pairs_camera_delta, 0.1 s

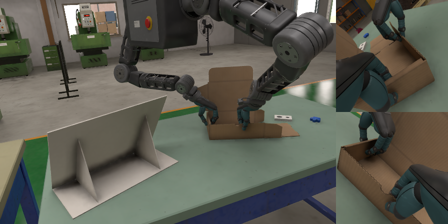R 333 68 1089, 7 94 35, -16 -33 93, 0, tips 16 40 123, 20 52 125, 5 50 123, -12 48 122. L 196 55 1183, 8 94 33, -99 6 9, 3, tips 14 -36 120, 20 -54 123, 4 -54 123, -12 -55 121. Base. Camera 521, -7 -94 -35

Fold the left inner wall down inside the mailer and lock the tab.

R: position x=+1 y=+8 z=+1 rotation rx=-0.4 ry=+0.1 rz=-0.1 thumb thumb_x=+2 thumb_y=+20 thumb_z=-9 index index_x=+0 index_y=-13 index_z=-6 middle middle_x=+0 middle_y=-4 middle_z=-2 ring ring_x=+0 ring_y=+0 ring_z=+0 | L: position x=-4 y=+9 z=+5 rotation rx=+0.5 ry=-0.3 rz=+0.8 grip=-3 thumb thumb_x=+4 thumb_y=-18 thumb_z=-7 index index_x=+0 index_y=+11 index_z=-5 middle middle_x=+0 middle_y=+4 middle_z=-2 ring ring_x=+0 ring_y=+4 ring_z=-1 | base forward=+0 left=+0 turn_left=+0.0
